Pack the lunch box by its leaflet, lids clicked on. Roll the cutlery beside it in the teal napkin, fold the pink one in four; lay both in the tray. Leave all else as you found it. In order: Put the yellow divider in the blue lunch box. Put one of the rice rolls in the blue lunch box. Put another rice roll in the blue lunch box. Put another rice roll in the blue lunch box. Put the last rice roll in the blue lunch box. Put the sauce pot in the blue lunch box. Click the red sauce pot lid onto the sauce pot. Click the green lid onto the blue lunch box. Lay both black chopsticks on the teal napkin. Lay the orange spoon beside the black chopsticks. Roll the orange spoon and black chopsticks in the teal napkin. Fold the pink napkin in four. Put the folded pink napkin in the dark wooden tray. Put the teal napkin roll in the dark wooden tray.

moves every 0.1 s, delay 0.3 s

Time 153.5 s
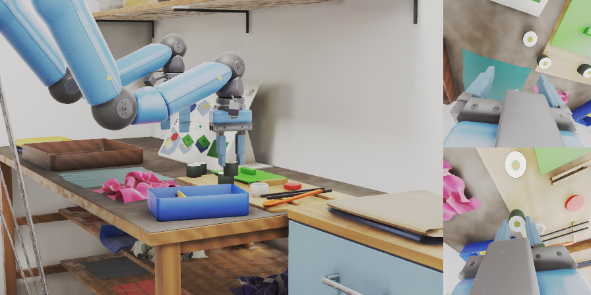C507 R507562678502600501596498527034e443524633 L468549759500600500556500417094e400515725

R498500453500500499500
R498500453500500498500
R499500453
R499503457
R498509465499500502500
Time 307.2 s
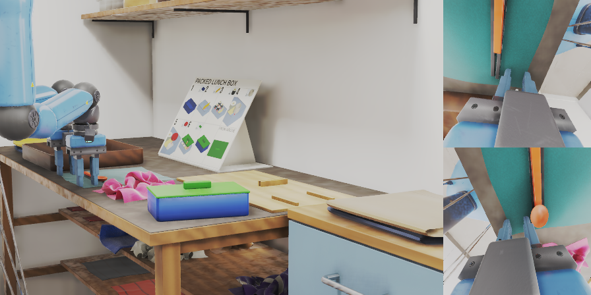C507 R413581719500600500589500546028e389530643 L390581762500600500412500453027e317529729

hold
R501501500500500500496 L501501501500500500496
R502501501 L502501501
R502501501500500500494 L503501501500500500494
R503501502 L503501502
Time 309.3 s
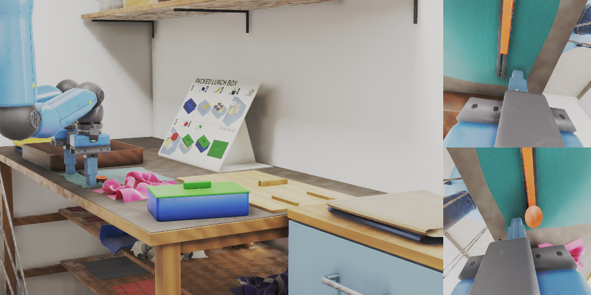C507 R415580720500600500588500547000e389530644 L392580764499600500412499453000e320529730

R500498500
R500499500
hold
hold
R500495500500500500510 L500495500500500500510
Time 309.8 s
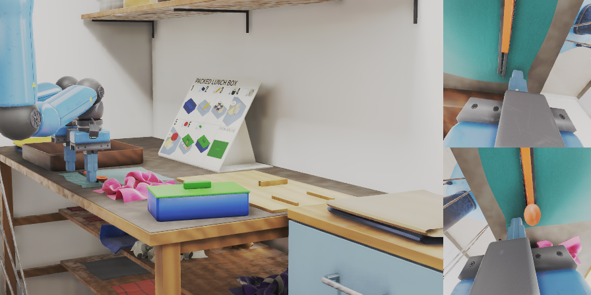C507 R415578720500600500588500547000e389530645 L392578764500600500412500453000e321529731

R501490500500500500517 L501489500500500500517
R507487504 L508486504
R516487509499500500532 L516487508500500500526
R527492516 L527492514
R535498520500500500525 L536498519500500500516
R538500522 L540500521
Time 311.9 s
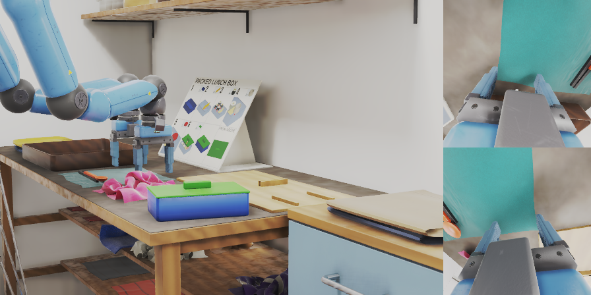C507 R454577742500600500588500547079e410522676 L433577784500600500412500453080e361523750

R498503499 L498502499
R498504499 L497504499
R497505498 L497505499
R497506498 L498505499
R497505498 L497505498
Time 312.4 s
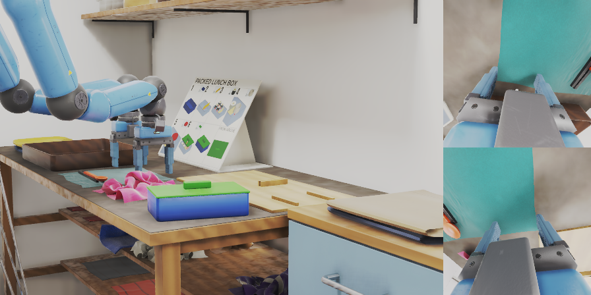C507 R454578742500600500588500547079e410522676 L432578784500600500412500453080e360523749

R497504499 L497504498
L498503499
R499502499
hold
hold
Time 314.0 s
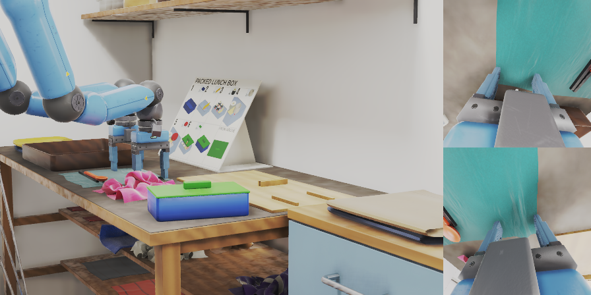C507 R452581741500600500588500547069e409523674 L430581783500600500412500453070e358524749

hold
R498502499500500500495 L498502499500500500494
R498502498
R498502498500500500495 L498501499500500500495
R498502498
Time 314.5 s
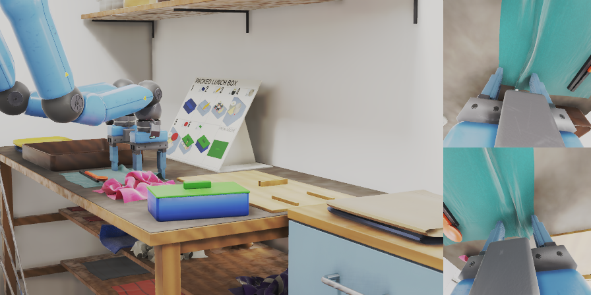C507 R452581741500600500588500547058e408523674 L430581783500600500412500453059e358525748

R498502499500500500494 L498502499500500500495
R498502499
R498502499500500500496 L498501499500500500495
L497501499
R499502499
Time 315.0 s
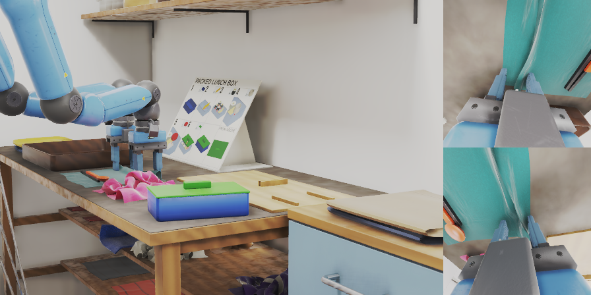C507 R451581740500600500588500547043e407524673 L429581782500600500412500453043e357525748

hold
hold
R499502499500500501493 L499501500500500500494
R499501499
R500501499500500500494 L500501500500500500495
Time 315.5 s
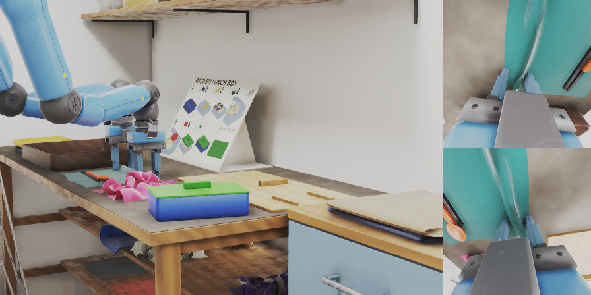C507 R450581740501600500588499547039e407524673 L428581782500600500412501453038e356525747

R499501499 L499501500
R499501499499500500494 L499501499500500500493
R499501499 L499501499
R499501499500500500494 L499501500500500500494
R498501499 L498501499
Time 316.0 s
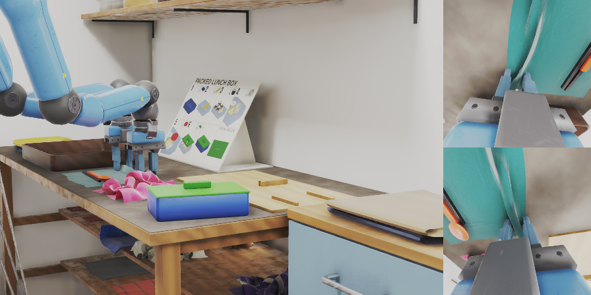C507 R450581740500600500588500547021e407524672 L428581782500600500412500453021e355525747

R498501499500500500495 L499501499500500500494
L499501500
R499501499500501501496 L499501500500500500496
R498501498
R498502498499500500500 L499501500500500500495
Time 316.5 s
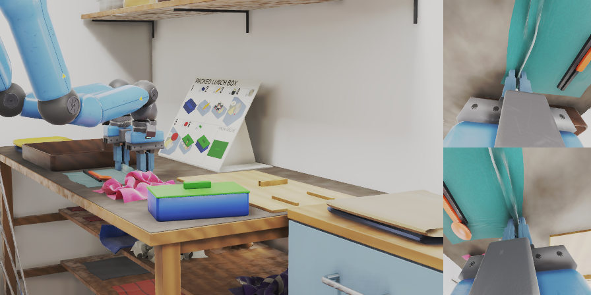C507 R449581739501600500588499547011e406524672 L427581781500600500412500453011e355526747

hold
L499501500
R499501498
hold
R499502499
hold
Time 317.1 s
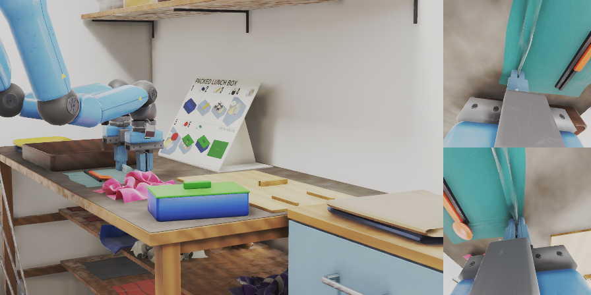C507 R449581739500600500588500547008e406524672 L426581781500600500412500453002e354526746

R499501499 L499500500
R498496499 L498496499
R497491498 L498490499
R495485497 L495484497
R492481495500500500495 L492481496
R489481494 L489482494
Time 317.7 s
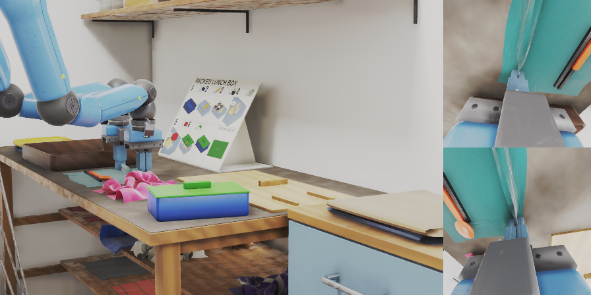C507 R448580739500600500588500547004e406524671 L426580781500600500412500453002e354526746

R486484492 L486484492
R484486491 L484486491
R484487491 L483487492
R483489491 L482489491
R482491490 L482492490
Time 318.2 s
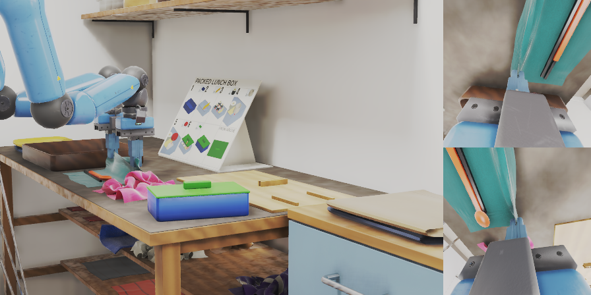C507 R442570736500600500588500547002e403526668 L420570777501600500412501453002e350527744

R481495489 L481495490
R480497489 L480497490
R480498489 L480498489
R480500489 L480500489
R480501489 L480501490
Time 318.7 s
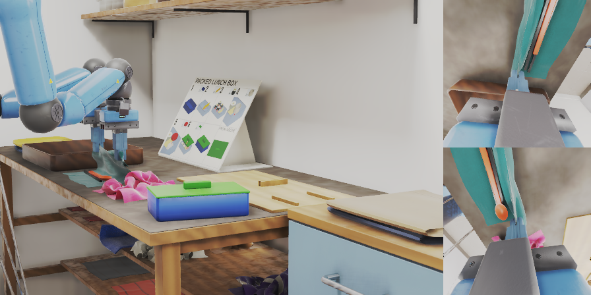C507 R432566730500600500588500547002e398528662 L410566772500600500412501453002e341529740

R480502490 L480502490
R480504489 L480504490
R481505489 L480506490
R481507490 L481507490
R482508490 L481508490
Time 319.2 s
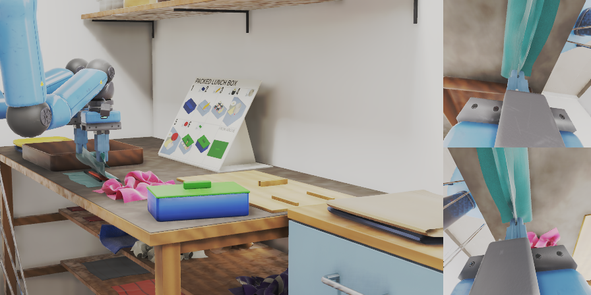C507 R421566725500600500588500547002e393529654 L399566766500600500412500453002e330530735

R482509490 L481509490
R482509490 L483509491
R486507492 L486507493
R491504495 L490504495
R496502497 L495502498
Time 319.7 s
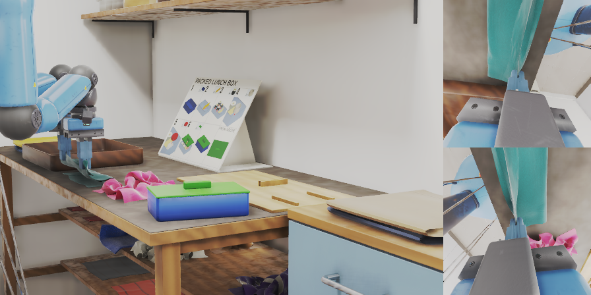C507 R410570719500600500588500547002e390530645 L388570761500600500412500453002e318529730

R499501499
hold
R500500500 L500500500
hold
hold
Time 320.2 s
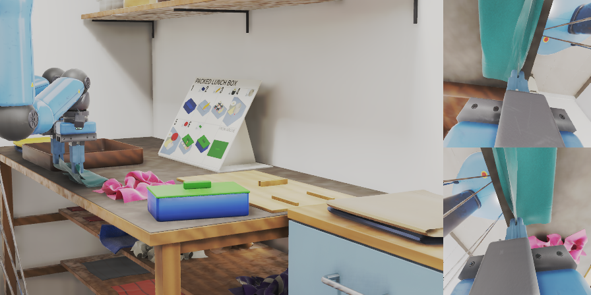C507 R407572717500600500588500547002e389530641 L385572759500600500412500453002e313528727

R498501499 L497501499
R495503497 L494503497
R491504495 L492504496
R489505494 L490505495
R489505493 L488506494
R489505494 L489506494
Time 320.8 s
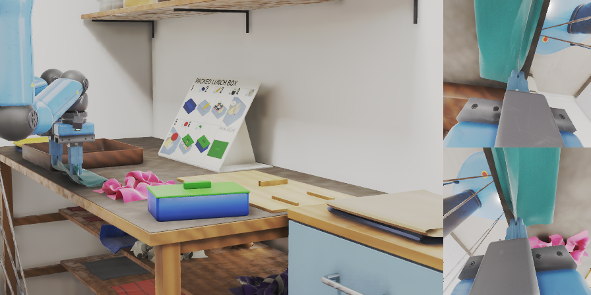C507 R405573716500600500588500547002e388530640 L383573758500600500412500453002e311527727

R489506494 L489506494
R490506494 L489505494
R492504495 L491504495
R494503497 L494503497
R497501498
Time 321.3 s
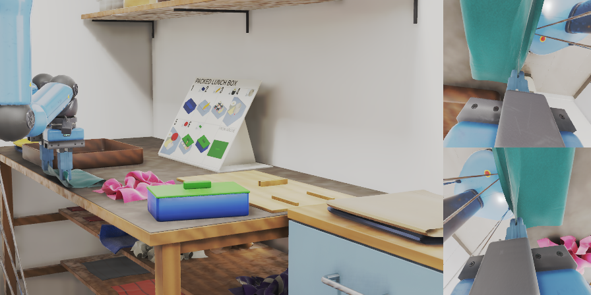C507 R399576713500600500588500547002e388529635 L377576755500600500412500453002e304525724

R499500499
hold
hold
R500500500500500500512 L500500500500500500512
hold
hold
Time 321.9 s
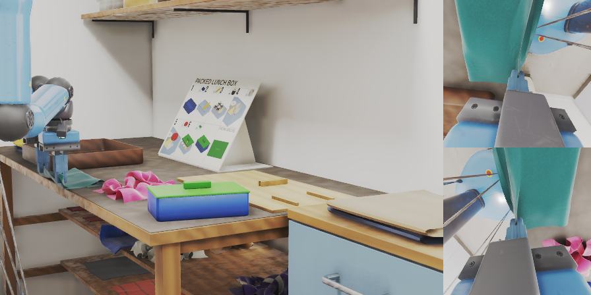C507 R397577712500600500588500547002e388529633 L375578754500600500412500453002e301524723

hold
hold
hold
hold
hold
hold
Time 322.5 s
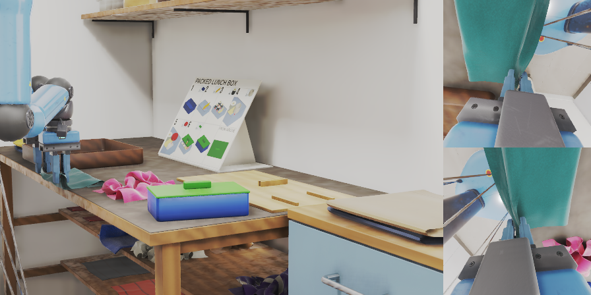C507 R397577712500600500588500547014e388529633 L375578754500600500412500453014e301524723

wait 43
R497500498500500500508 L496500498500500500508
R493500496500500500518 L493500497500500500517
R491501494 L490501495
R491502492500500500526 L489502494500500500526
R491503490 L489503494
R492503489500500500509 L489503494500500500516
R493501489 L491501495
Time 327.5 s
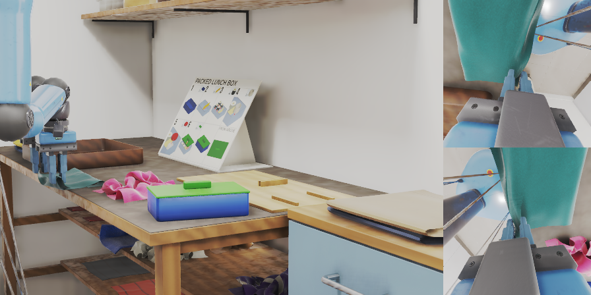C507 R394578710500600500588500547022e389529631 L372578752500600500412500453015e298523722

R495498490500500500506 L492498496500500500506
R497493493 L495493497
R499488496500500501506 L497488498500500500506
R501483501 L501483501
R504481505500500500504 L505481503500500501504
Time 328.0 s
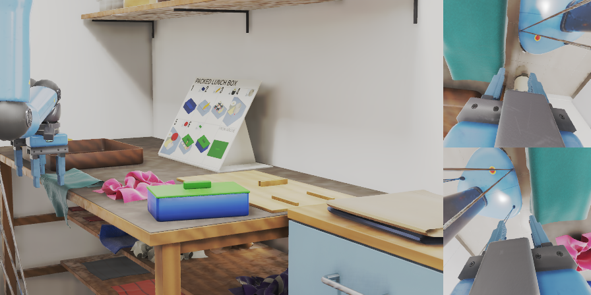C507 R390578704500600500588500547051e389527625 L367578749500600500412500453052e292520720

R508482509 L510482505
R510484511 L512484506
R506490508 L508490504
hold
hold
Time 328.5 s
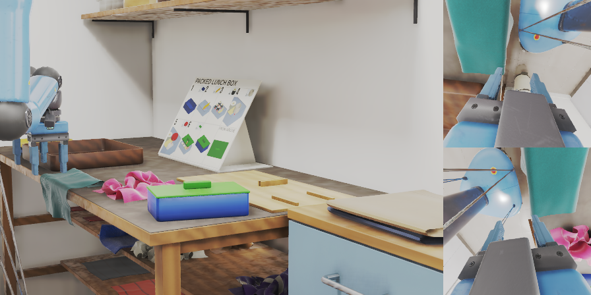C507 R392570706500600500588500547061e389528628 L368570750500600500412500453062e295521721

L499500500
hold
hold
hold
hold
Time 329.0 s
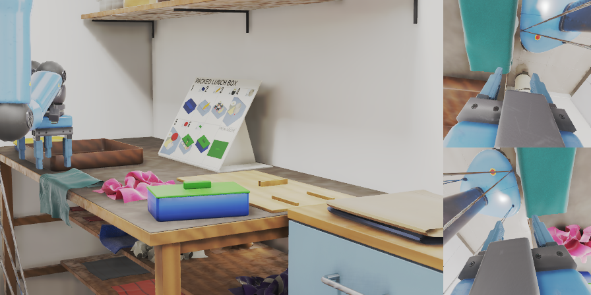C507 R393567708500600500588500547061e389529631 L370567751500600500412500453062e298523722

hold
hold
hold
hold
hold
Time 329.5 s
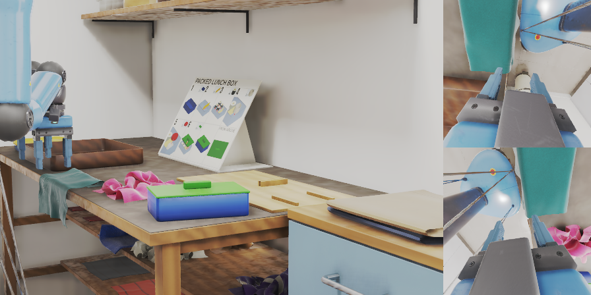C507 R393567708500600500588500547061e389529631 L370567751500600500412500453062e298523722

hold
hold
hold
hold
hold
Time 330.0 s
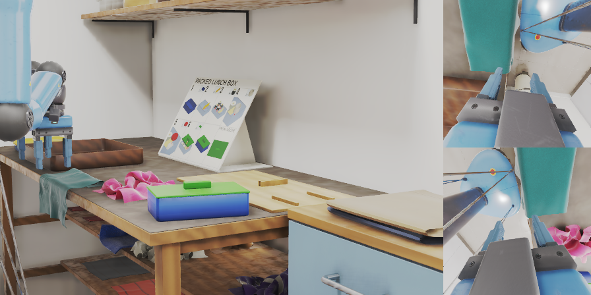C507 R393567708500600500588500547061e389529631 L370567751500600500412500453062e298523722

R505499507 L507500502
R509499514 L514500504
R513500521 L521500506
R516500526500500500497 L527500508500500500497
R518500528 L529499508
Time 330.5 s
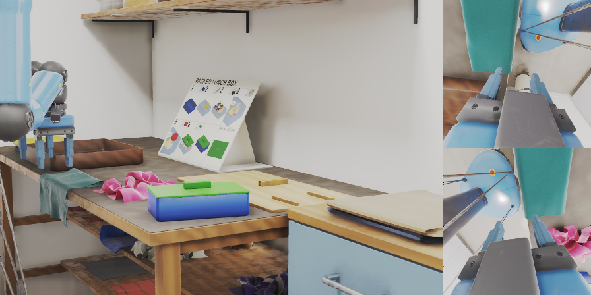C507 R395567710500600500588500547061e389529632 L372567752500600500412500453062e299523723

R518500528500500500496 L528500508
R518501527 L528501509
R518503526 L527503509
R518507524 L526507508
R516511520 L523510508
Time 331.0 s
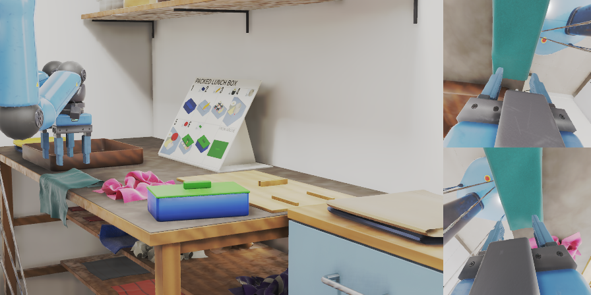C507 R404567724499600499588501547057e390530647 L387568756499600500412500453059e313528729

R510513512 L514513505
R503514505 L505515502
R500512501 L500512500
R499508499 L499507499
L500503499
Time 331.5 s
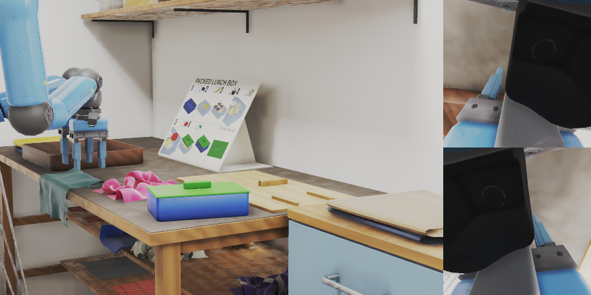C507 R412573734499600499588501547057e393529658 L398573760499600500412499453059e325530733

R500501500 L500501500
hold
hold
R499501500 L500501500
R499503500 L500503500
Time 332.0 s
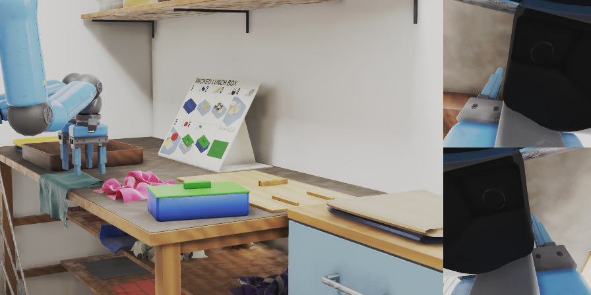C507 R412576734500600500588500547057e393529658 L398576760500600500412500453059e324530733

R499505499 L499505499
R499507499 L499507499
R499507499 L499508499
R499507499 L499507500
R499505500 L499505500
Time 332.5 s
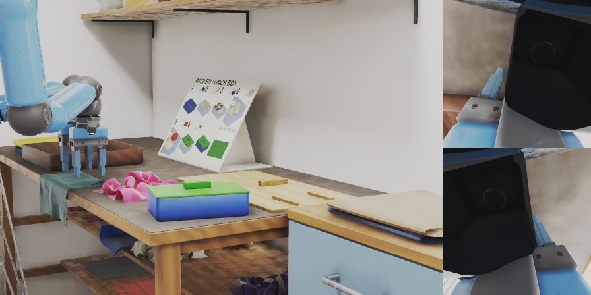C507 R411578734500600500588500547057e393529657 L398578760500600500412500453059e324529733

R499503500 L499503499
R500502500
hold
L500500500
hold
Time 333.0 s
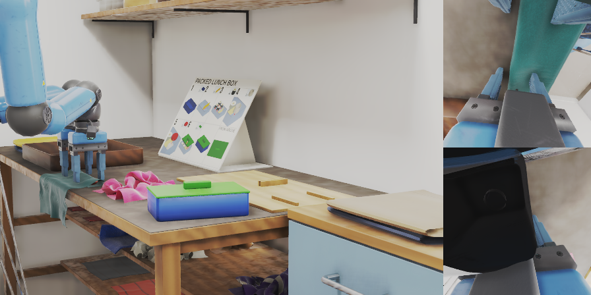C507 R411581734500600500588500547057e392529657 L398581759500600500412500453059e323529732

R500500499500500500494 L500500500500500500493
hold
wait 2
R500500500500500500494 L500500500500500500494
hold
R500500501500500500494 L501501501500500500494
